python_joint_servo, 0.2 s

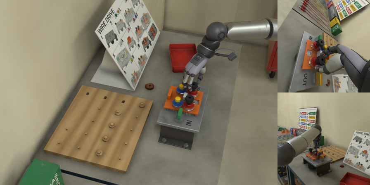R joints 158 87 32 113 -70 -64 -23, 435 -268 152, -1 -1 -100, 70 71 -1, 35, tips 12 15 104, 20 63 105, 5 63 105, -8 34 55. Torso joints 694. Base. Camera 534 732 1075, 7 -71 -70, -99 -10 1
arm.servo_j([2.762, 1.519, 0.558, 1.972, -1.225, -1.125, -0.396])
arm.gripper.move(0.035)
arm.move_thumb(0.012, 0.015, 0.104)
arm.move_index(0.020, 0.063, 0.105)
arm.move_middle(0.005, 0.063, 0.105)
arm.move_ring(-0.008, 0.034, 0.055)
torso.move(0.694)
base.move(0.000, 0.000, 0.000)

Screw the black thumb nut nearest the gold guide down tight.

arm.servo_j([2.463, 1.312, 0.728, 1.719, -0.793, -1.274, -1.150])
arm.gripper.move(0.036)
